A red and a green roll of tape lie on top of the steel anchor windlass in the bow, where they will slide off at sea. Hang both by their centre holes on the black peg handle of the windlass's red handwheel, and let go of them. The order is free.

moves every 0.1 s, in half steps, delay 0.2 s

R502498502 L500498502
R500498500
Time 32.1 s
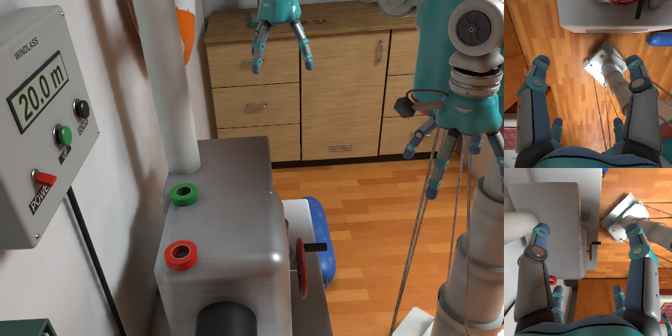C533 R508577468500600500573500431126t500427623i572500623m500572623r428500623e516534539 L568595385500600500428500569126t500573623i573500623m500427623r427500623e620546336

R498500498498502498500
R493502495495506497500e496512499
R488506490493508495500e493514497
R481508485493512495500e489518494 L502496500
R478514480491514494500
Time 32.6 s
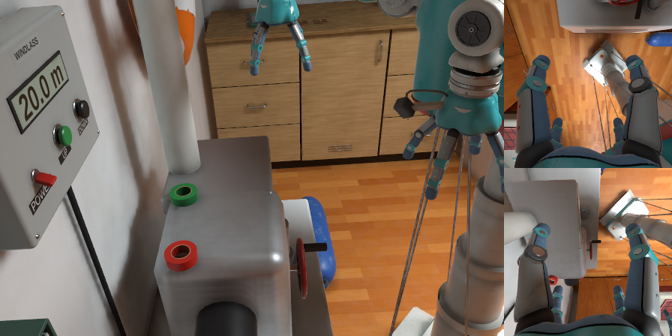C533 R507578467502600498571497429126t500427623i572500623m500572623r428500623e516535539 L568596386501600500428500569126t500573623i573500623m500427623r427500623e620546336

R473518474488516492500
R468522471488518490500e481532485
R467528465488520488500e480530481 L500498502
R466532457490522488500e478530478
R465536453492522487500e474534470
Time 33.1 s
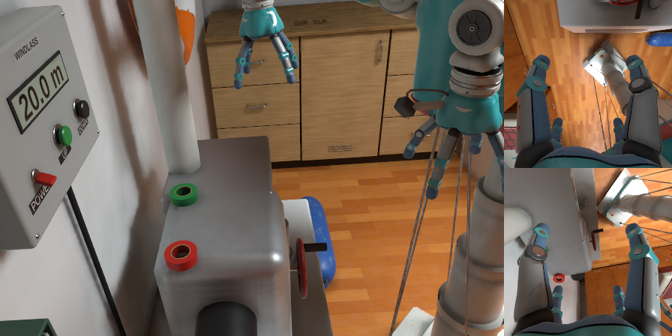C533 R499584459510599486557483420126t500427623i572500623m500572623r428500623e511544535 L568595385500600500428500569126t500573623i573500623m500427623r427500623e620546336

R466542447492522487500e473532462
R468546443494520489500e472534454
R469548438496518491500e471526448 Le500502500
R472550436501518494500e472520444
R474548435503518495500e473512438
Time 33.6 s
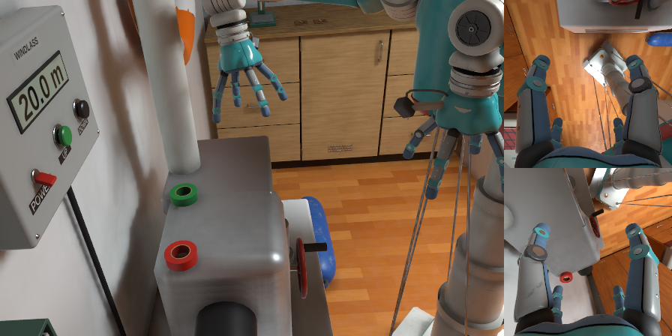C533 R491595445517596479540473412126t500427623i572500623m500572623r428500623e505551527 L568595385501600500428500569126t500573623i573500623m500427623r427500623e620546336

R477548437506516499500e476508435
R477544441507514503500e478500433
R478540445507512507500e482494432
R477536449510510508500e487492435
R476530454510508510500e489486437
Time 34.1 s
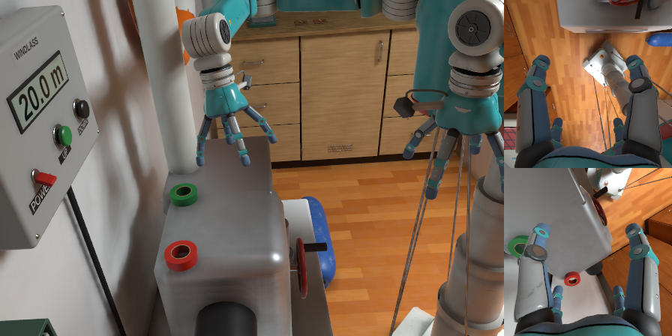C533 R484608428516597480526477406126t500427623i572500623m500572623r428500623e498554509 L568596385501600500428500569126t500573623i573500623m500427623r427500623e620547336

R475524460511508514500e493482440 Le500504500
R474516466509508517500e497480446 Le500504500
R473508472507506517500e500476453
R474504478507506515500e501480459 Le500496500
R478500481506504513500e502482463
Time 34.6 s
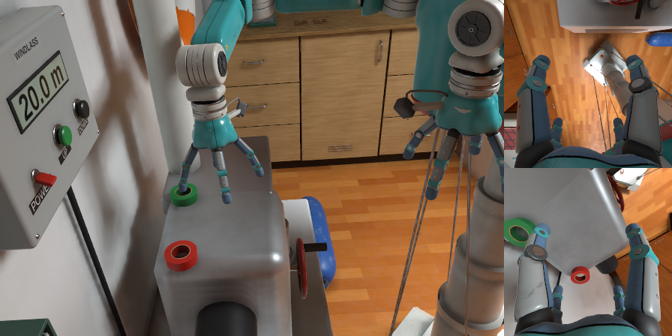C533 R476616416502599489520489403126t500427623i572500623m500572623r428500623e496549490 L568596385501600500428500569126t500573623i573500623m500427623r427500623e620547336

R481496485504504511500e501486469
R486498492504502509500e503490481
R491496495501502506500
hold
hold
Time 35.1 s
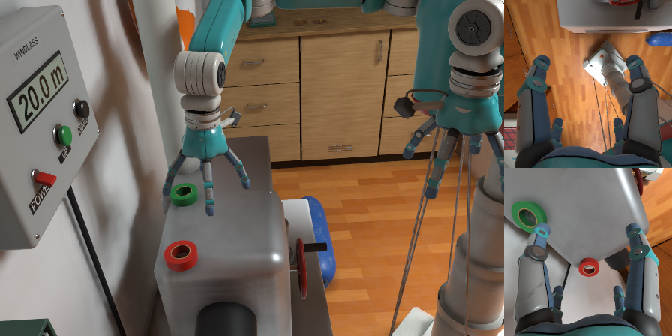C533 R471616412492600493518495402126t500427623i572500623m500572623r428500623e496546483 L568596385501600500428500569126t500573623i573500623m500427623r427500623e620547336

hold
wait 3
R502494502
hold
hold
hold
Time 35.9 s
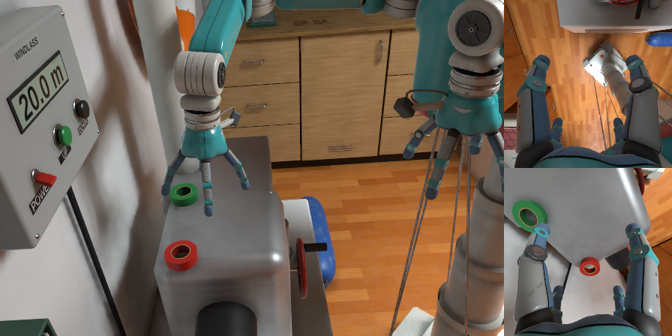C533 R471616412492599493518495402126t500427623i572500623m500572623r428500623e496545483 L568595385501600500428500569126t500573623i573500623m500427623r427500623e620547336

R492504489t500505500i495500500m500495500r505500500
R481512471t500512500i488500500m500488500r512500500
R467520451t500511500i489500500m500489500r511500500
R459526438500500502500t500509499i490500499m500490499r510500499
R457534439t500506499i490500499m500490499r510500499
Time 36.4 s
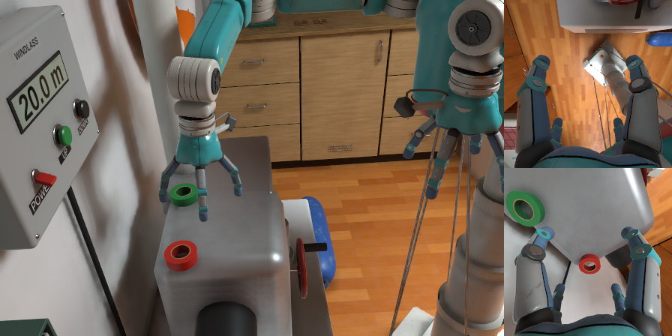C533 R468618408492599493517495402114t500436624i564500624m500564624r436500624e496547479 L568595385501600500428500569126t500573623i573500623m500427623r427500623e620547336

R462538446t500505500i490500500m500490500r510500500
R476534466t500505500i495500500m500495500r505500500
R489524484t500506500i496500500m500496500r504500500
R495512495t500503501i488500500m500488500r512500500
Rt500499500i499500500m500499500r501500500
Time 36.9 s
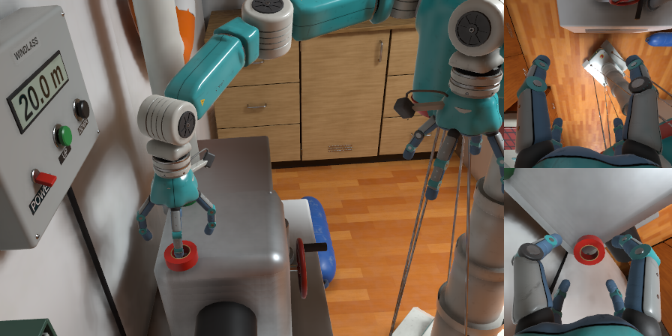C533 R458628394492600494518495402091t500447623i551500623m500551623r449500623e503559456 L568595385501600500428500569126t500573623i573500623m500427623r427500623e620547336

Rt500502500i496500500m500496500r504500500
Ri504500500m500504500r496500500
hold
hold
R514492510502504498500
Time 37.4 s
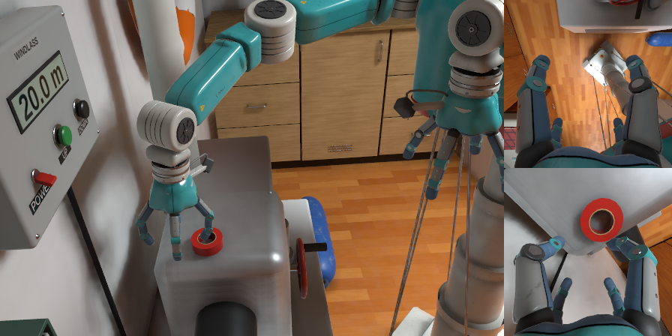C533 R458629394492599493518495402084t500450623i547500623m500547623r453500623e504560455 L568595385501600500428500569126t500573623i573500623m500427623r427500623e620547336

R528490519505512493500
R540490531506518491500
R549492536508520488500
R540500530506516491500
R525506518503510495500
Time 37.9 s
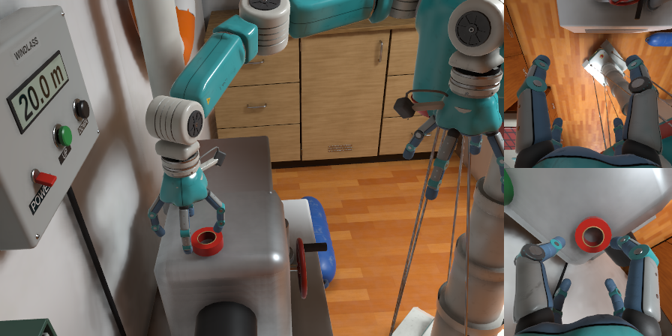C533 R464627398496600498508498400086t500450623i549500623m500549623r451500623e501557460 L568595385501600500428500569126t500573623i573500623m500427623r427500623e620547336

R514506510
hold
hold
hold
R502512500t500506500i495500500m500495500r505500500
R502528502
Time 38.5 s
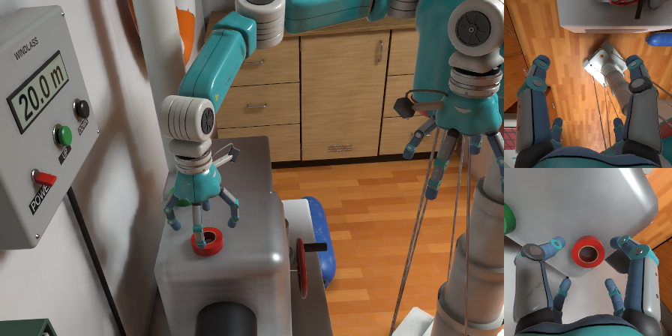C533 R469629402500600500502500400086t500450623i549500623m500549623r451500623e499556465 L568595385501600500428500569126t500573623i573500623m500427623r427500623e620547336

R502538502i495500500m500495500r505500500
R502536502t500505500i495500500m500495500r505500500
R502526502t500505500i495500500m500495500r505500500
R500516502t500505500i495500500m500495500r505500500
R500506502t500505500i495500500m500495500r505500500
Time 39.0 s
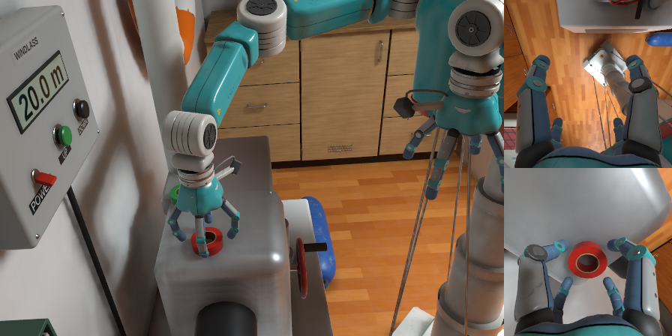C533 R469636402500600500502500400074t500457623i544500623m500544623r456500623e500560464 L568595385501600500428500569126t500573623i573500623m500427623r427500623e620547336

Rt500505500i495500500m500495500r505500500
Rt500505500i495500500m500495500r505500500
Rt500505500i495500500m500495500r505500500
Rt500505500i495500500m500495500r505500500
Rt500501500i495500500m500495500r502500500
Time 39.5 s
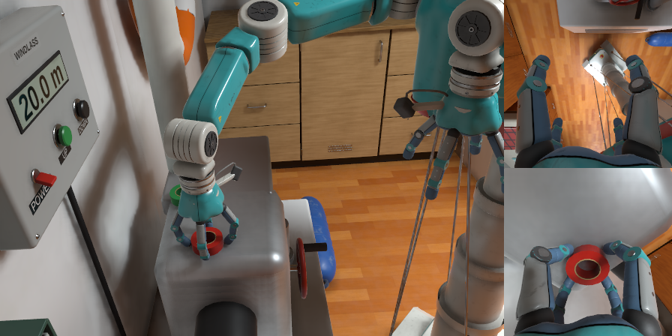C533 R469639402500600500502500400057t500465623i536500623m500536623r464500623e500562463 L568595385501600500428500569126t500573623i573500623m500427623r427500623e620547336

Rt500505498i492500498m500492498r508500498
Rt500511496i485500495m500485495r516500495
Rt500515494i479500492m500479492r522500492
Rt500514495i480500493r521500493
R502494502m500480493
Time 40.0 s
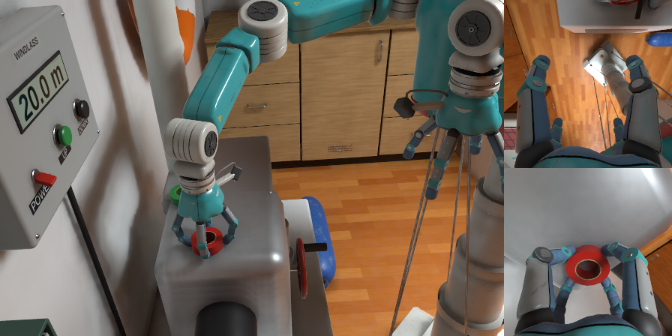C533 R469639402500600500502500400052t500468622i533500623m500533623r466500623e500562463 L568595385501600500428500569126t500573623i573500623m500427623r427500623e620547336

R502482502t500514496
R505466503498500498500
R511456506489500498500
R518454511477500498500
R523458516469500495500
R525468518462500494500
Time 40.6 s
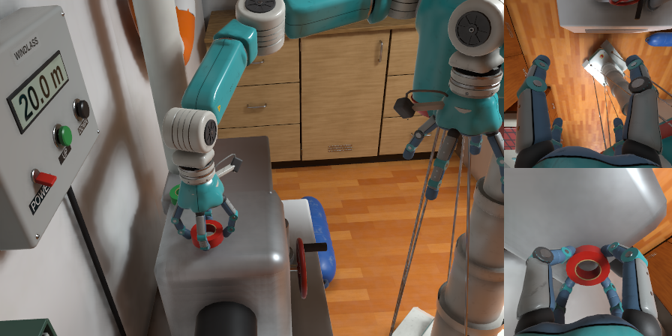C533 R470633402500600497502497400052t500468623i533500623m500533623r466500623e499558467 L568595385501600500428500569126t500573623i573500623m500427623r427500623e620547336

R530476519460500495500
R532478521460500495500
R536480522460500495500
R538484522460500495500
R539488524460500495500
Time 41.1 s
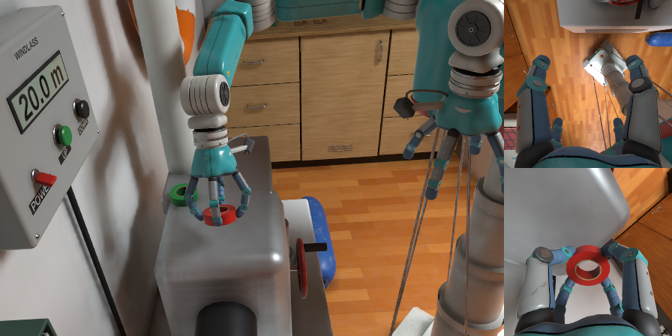C533 R477625406504593464501464407052t500468623i533500623m500533623r467500623e495554491 L568595385501600500428500569126t500573623i573500623m500427623r427500623e620547336

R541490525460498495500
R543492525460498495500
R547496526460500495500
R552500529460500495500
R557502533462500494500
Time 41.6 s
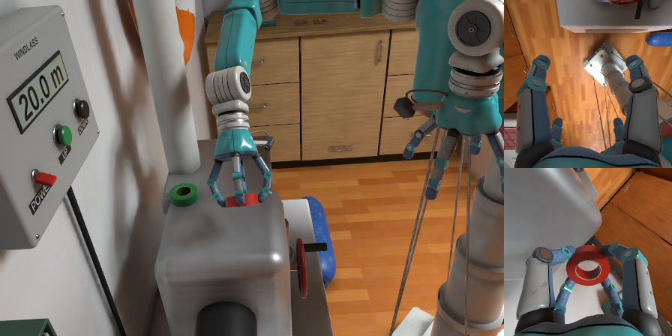C533 R489622411509571431499430428052t500468623i533500623m500533623r467500623e500557516 L568595385501600500428500569126t500573623i573500623m500427623r427500623e620547336

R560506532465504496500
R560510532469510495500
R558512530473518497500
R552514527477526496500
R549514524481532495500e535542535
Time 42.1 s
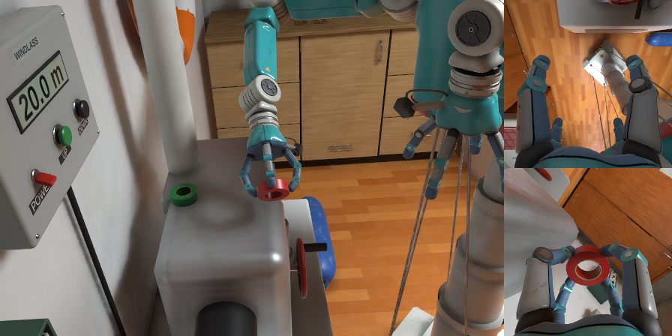C533 R503623418508547412493413452052t500468623i533500623m500533623r467500623e507566530 L568595385501600500428500569126t500573623i573500623m500427623r427500623e620547336

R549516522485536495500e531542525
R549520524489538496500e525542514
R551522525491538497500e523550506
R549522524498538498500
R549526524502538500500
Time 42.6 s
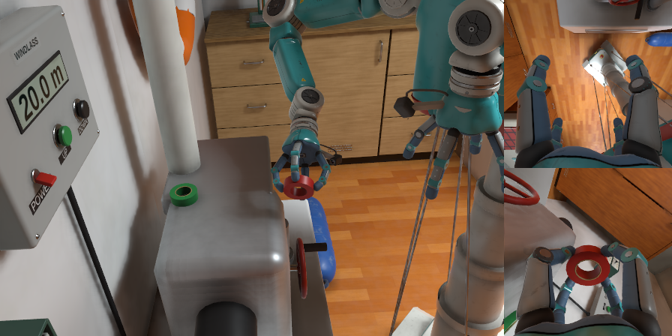C533 R516628426479532408477407473052t500468623i533500623m500533623r467500623e517580539 L568595385501600500428500569126t500573623i573500623m500427623r427500623e620547336

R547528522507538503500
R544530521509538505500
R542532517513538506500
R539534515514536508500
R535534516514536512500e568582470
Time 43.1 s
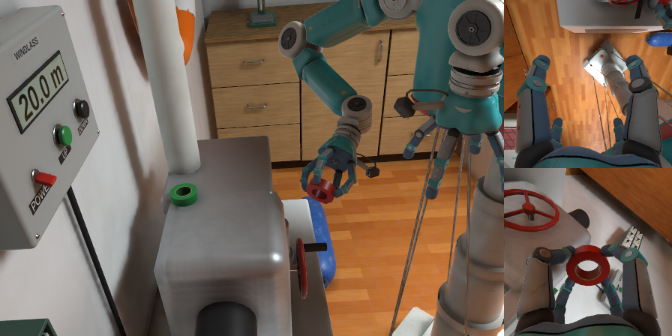C533 R528637432448535422470407478052t500468623i533500623m500533623r467500623e530602537 L568595385501600500428500569126t500573623i573500623m500427623r427500623e620547336

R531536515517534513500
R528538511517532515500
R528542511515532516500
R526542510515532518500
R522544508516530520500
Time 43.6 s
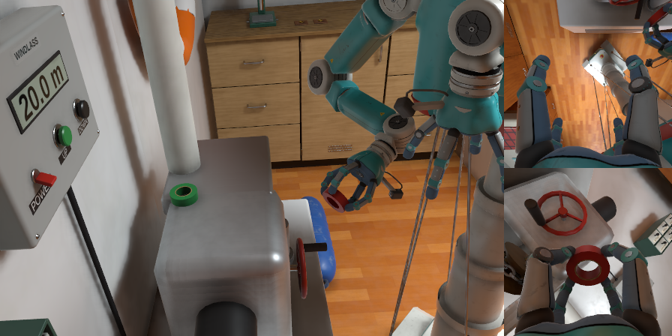C533 R535646435425537445473407475052t500468623i533500623m500533623r467500623e545618530 L568595385501600500428500569126t500573623i573500623m500427623r427500623e620546336

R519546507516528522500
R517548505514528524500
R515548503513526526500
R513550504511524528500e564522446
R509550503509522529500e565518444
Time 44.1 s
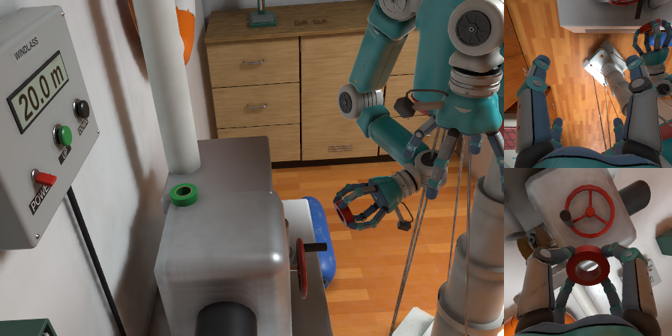C533 R540660438406524477484407467052t500468623i533500623m500533623r467500623e566631515 L568595385501600500428500569126t500573623i573500623m500427623r427500623e620546336

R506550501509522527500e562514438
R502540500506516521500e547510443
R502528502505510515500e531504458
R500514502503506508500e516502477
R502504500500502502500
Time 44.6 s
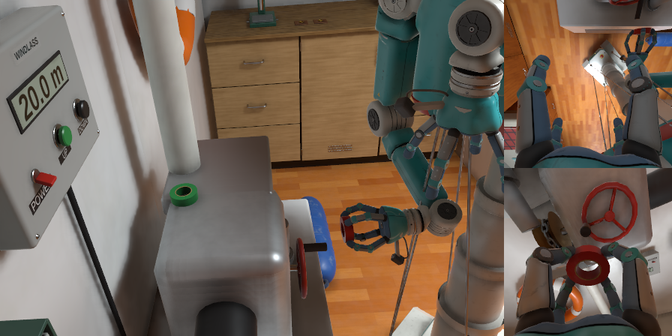C533 R542673439400502496500408462052t500468623i533500623m500533623r467500623e580634500 L568595385501600500428500569126t500573623i573500623m500427623r427500623e620546336

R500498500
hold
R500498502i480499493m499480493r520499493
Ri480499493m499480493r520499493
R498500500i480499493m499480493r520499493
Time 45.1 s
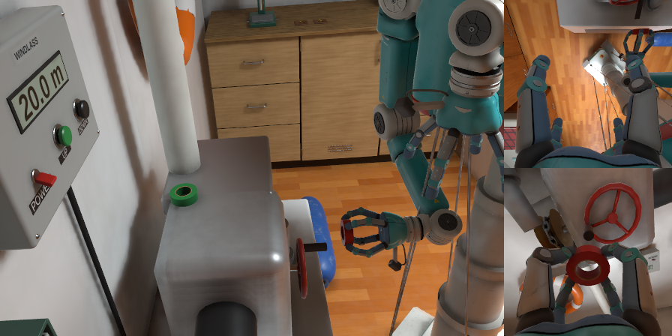C533 R542674439400500498501408461052t500468623i533500623m500533623r467500623e581634499 L568595385501600500428500569126t500573623i573500623m500427623r427500623e620546336

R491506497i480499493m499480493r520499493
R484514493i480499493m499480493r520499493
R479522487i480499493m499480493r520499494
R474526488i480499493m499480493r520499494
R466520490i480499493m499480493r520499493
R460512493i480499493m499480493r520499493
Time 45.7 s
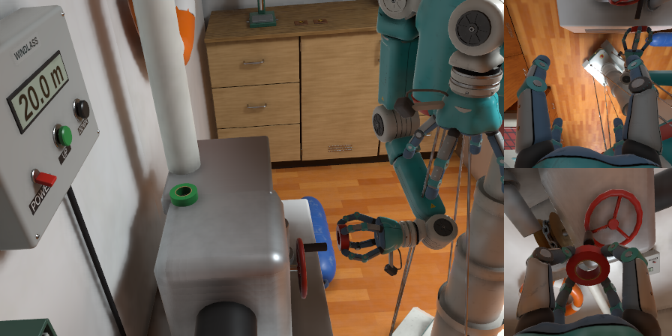C533 R538678437400500498501408461052t500468623i533500623m500533623r467500623e579634495 L568595385501600500428500569126t500573623i573500623m500427623r427500623e620546336

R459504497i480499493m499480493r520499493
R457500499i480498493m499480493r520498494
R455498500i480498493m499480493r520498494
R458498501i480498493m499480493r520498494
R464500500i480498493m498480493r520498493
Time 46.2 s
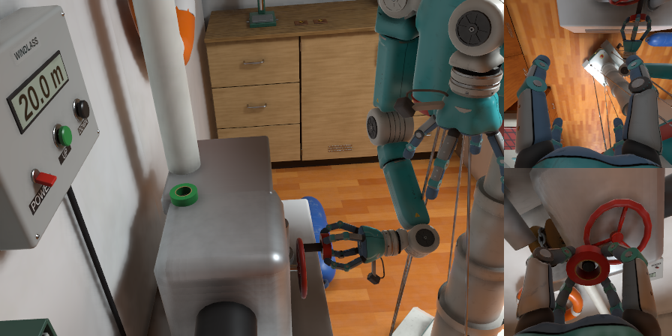C533 R527681436400500498501408461052t500468623i533500623m500533623r467500623e573634493 L568595385501600500428500569126t500573623i573500623m500427623r427500623e620546336

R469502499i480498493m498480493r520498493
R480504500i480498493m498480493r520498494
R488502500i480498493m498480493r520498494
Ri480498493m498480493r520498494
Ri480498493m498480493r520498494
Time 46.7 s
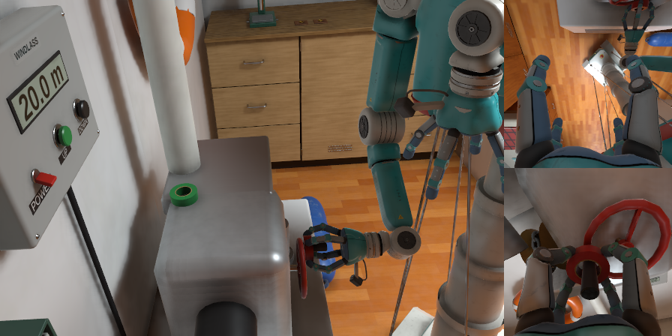C533 R519682436400500498501408461052t500468623i533500623m500533623r467500623e569634492 L568595385501600500428500569126t500573623i573500623m500427623r427500623e620546336

Ri480498493m498480493r520498493
Ri480498493m498480493r520498493
Rt500509497i487499496m499487496r513499496
R500498502t500502499i497500499m500497499r503500499
R500500502t500499500i501500500m500501500r499500500
Rt500498500i502500500m500502500r498500500
R502500500t500497500i503500500m500503500r497500500
Rt500495500i505500500m500505500r495500500
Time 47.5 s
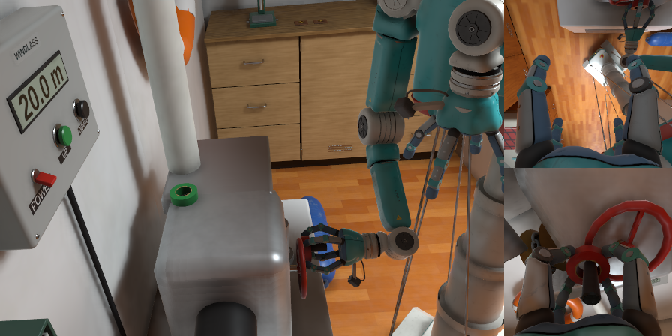C533 R518682436400500498501408461055t500466623i535500623m500535623r465500623e569634492 L568595385501600500428500569126t500573623i573500623m500427623r427500623e620546336

R506498501t500487500i513500500m500513500r487500500
R516496501t500487500i513500500m500513500r488500500
R533498500r491500500
R555498502t500496500
R574492503504498497500
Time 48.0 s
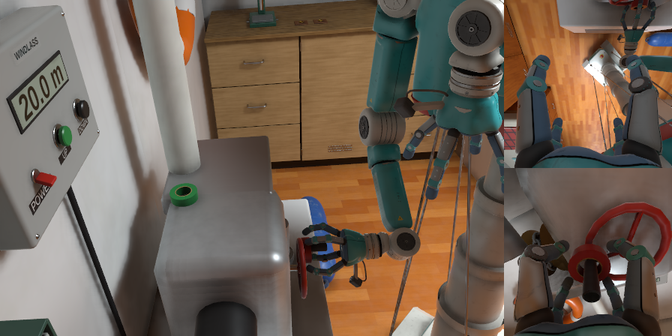C533 R520683436400500498501408461078t500454623i545500623m500545623r455500623e570634491 L568595385501600500428500569126t500573623i573500623m500427623r427500623e620546336

R586478505510492486500
R584458505514486477500
R562432505516484473500
R533412504518484475500e500488579
R503402504518484475500e484486570
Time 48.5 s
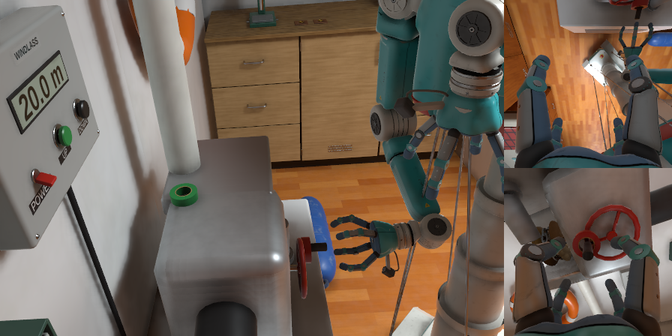C533 R539679436401510492494411455086t500450623i550500623m500550623r451500623e579634500 L568595385501600500428500569126t500573623i573500623m500427623r427500623e620547336

R480398502517484473500e476486557
R462400501517484473500e467488542
R448404503517484473500e460490525
R438412503517484473500e451494511
R429418502517484473500e440494496
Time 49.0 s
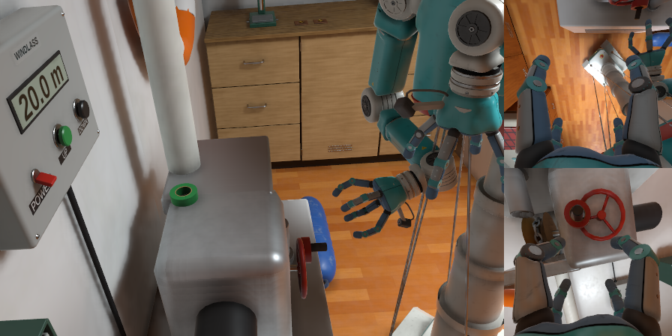C533 R539654437409537482481423440086t500450623i550500623m500550623r451500623e575631518 L568595385501600500428500569126t500573623i573500623m500427623r427500623e620547336

R423424501517484473500e430494484
R419432502517484473500e422492473
R415440503519484472500
R409446502519482472500
R407454502517482473500
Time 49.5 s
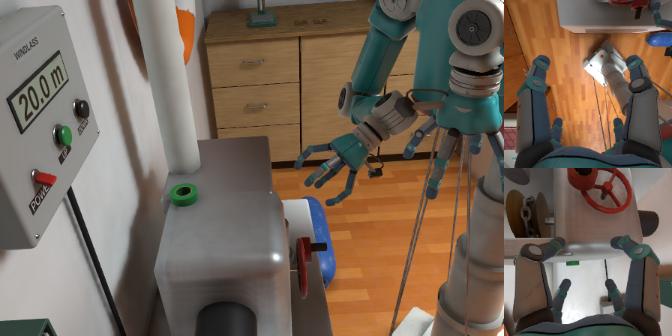C533 R518632437427564477473442424086t500450623i550500623m500550623r451500623e553628514 L568595385500600500428500569126t500573623i573500623m500427623r427500623e620547336

R403460505517484471500
R401466503517484471500
R399474504517484471500e414450473
R399482504517484473500e407430492
R397488504517484473500e404412507
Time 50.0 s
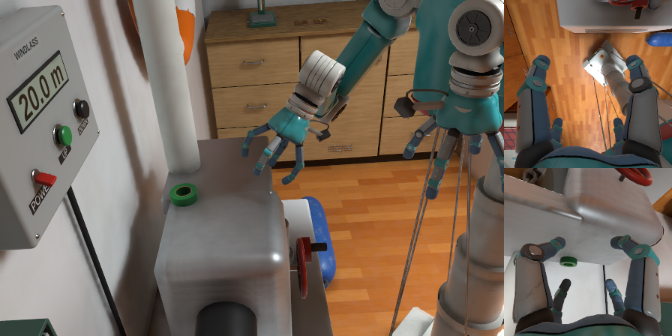C533 R495623438448583479473461412086t500450623i550500623m500550623r451500623e535622506 L568595385500600500428500569126t500573623i573500623m500427623r427500623e620547336

R397498504517484473500e410402508
R399508506517484471500e424406497
R402516507516484473500e443426474
R412520505514486475500
R438520505511490482500
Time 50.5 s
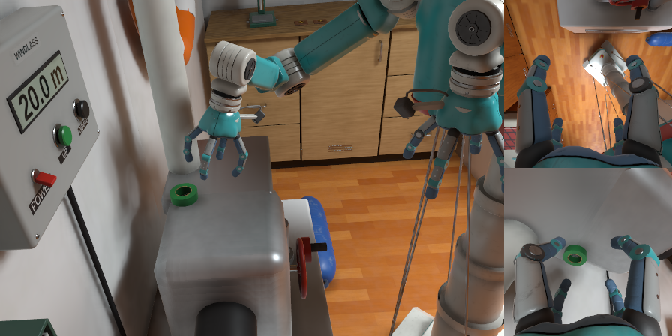C533 R467622439474596488480483404086t500450623i550500623m500550623r451500623e511599505 L568595385500600500428500569126t500573623i573500623m500427623r427500623e620546336

R464516504508494488500
R487508504
R498500502
hold
hold
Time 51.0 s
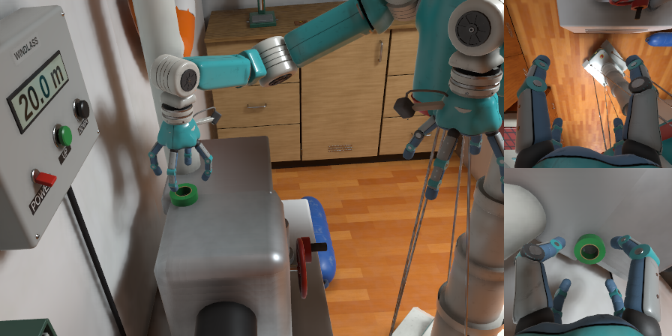C533 R453626440489599495487494401086t500450623i550500623m500550623r451500623e505590496 L568595385501600500428500569126t500573623i573500623m500427623r427500623e620546336

R499516496t500506500i495500500m500495500r505500500
R497534492
R499544494t500505500i495500500m500495500r505500500
R502544498t500505500i495500500m500495500r505500500
R502534502t500505500i495500500m500495500r505500500
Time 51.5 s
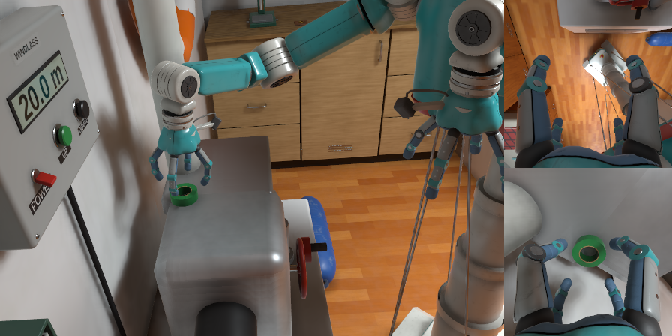C533 R452631439489599496486494401077t500455623i546500623m500546623r454500623e506592495 L568595385501600500428500569126t500573623i573500623m500427623r427500623e620546336

R500518502t500505500i495500500m500495500r505500500
R500506500t500505500i495500500m500495500r505500500
Rt500505500i495500500m500495500r505500500
R502498502t500505500i495500500m500495500r505500500
R502498502t500505500i495500500m500495500r505500500
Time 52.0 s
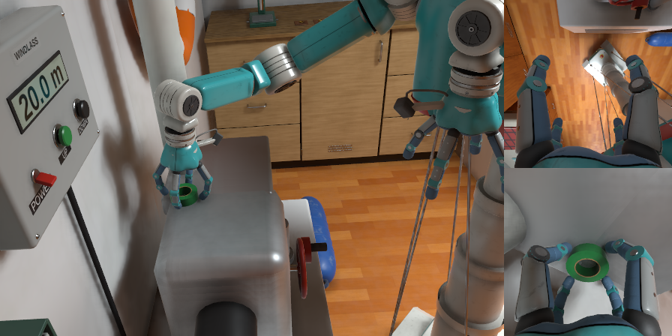C533 R452638438489599496486494401065t500462623i540500623m500540623r460500623e507594494 L568595385501600500428500569126t500573623i573500623m500427623r427500623e620546336

Rt500505500i495500500m500495500r505500500
Rt500502500i495500500m500498500r505500500
Rt500502499i497500499m500496499r504500499
Rt500508498i489500497m500488497r511500497
Rt500513496i482500494m500481494r519500494
Rt500515495i480500493m500479493r520500493
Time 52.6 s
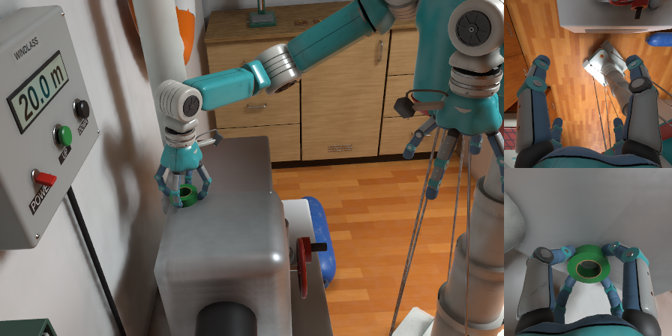C533 R452638438489599496486494401055t500467623i535500623m500536623r465500623e507594494 L568595385501600500428500569126t500573623i573500623m500427623r427500623e620546336

R502494502
R504482501i481500494m500480494
R512468500498500502500
R536456500496504513500
R563454503492510522500
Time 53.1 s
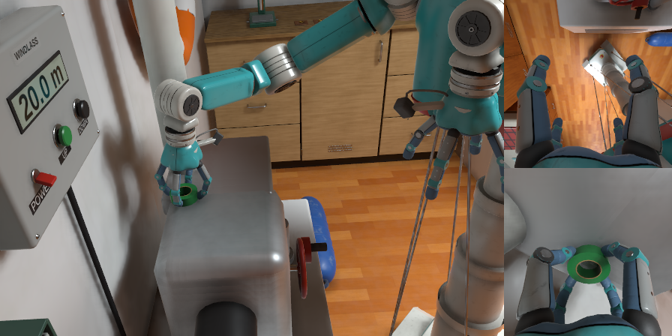C533 R452637438489599496486494401052t500468623i533500622m500534623r467500623e507594495 L568595385501600500428500569126t500573623i573500623m500427623r427500623e620546336

R584460501487512529500
R591472500487512533500
R595482499488512535500
R597490499486512535500
R599496499486512533500
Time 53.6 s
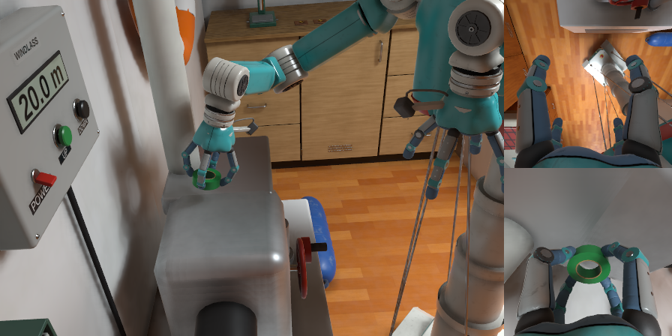C533 R469628438468594490481483403052t500468623i533500622m500534623r467500623e512600507 L568595386501600500428500569126t500573623i573500623m500427623r427500623e620546336

R599500499486512533500
R599504499486512533500
R599510499486512533500
R597516499486512533500
R595522499486512533500e566552492
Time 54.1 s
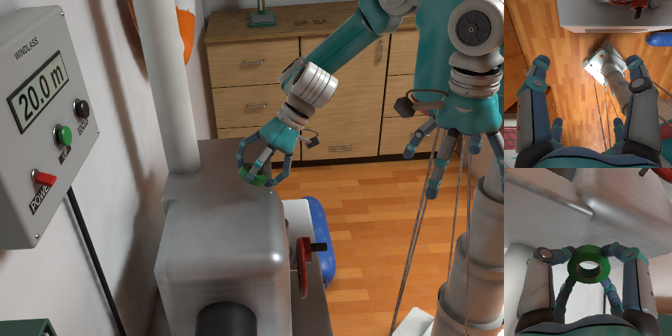C533 R497628438437576483478462410052t500468623i533500622m500534623r467500623e527613515 L568595385501600500428500569126t500573623i573500623m500427623r427500623e620546336

R595530499484514533500e597562495
R593536500484514533500e626564502
R589544498484514533500e644554511
R585554499484514533500e641538514
R575564499484514533500e607522506
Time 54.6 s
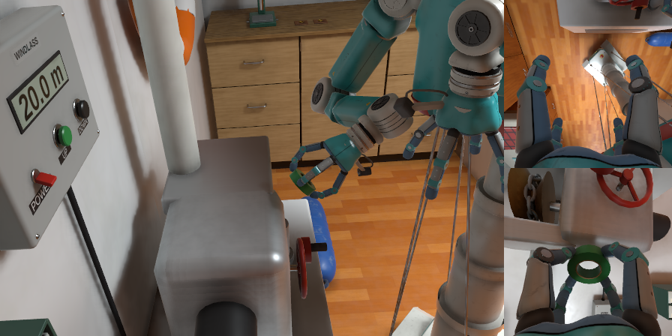C533 R519635437417554483481445418052t500468623i533500622m500534623r467500623e547625514 L568595385501600500428500569126t500573623i573500623m500427623r427500623e620546336

R565574499484512535500
R551584499482512534500
R538590499481512532500
R522590500483512531500e546512449
R510586498485512529500e539510436
